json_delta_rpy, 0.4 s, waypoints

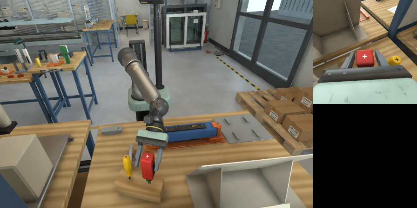R 829 -7 197, 76 -31 -57, -38 -93 0, 62. Base. Camera 1235 -1 716, -83 8 -54, 12 99 -4

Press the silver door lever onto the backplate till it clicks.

{"arm": {"position": {"x": -17.5, "y": -4.5, "z": 65.0}, "rotation": {"roll": 0.4, "pitch": 0.4, "yaw": 0.9}}}
